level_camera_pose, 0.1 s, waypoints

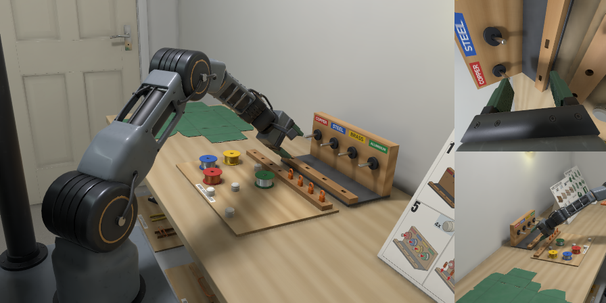R 194 427 1155, 68 66 30, -47 72 -51, 66. Base. Camera 1314, 1 37 93, 100 -2 0
R548607539568566530453572449066 B500500500

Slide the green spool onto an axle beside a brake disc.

R545607534556578528444560443066
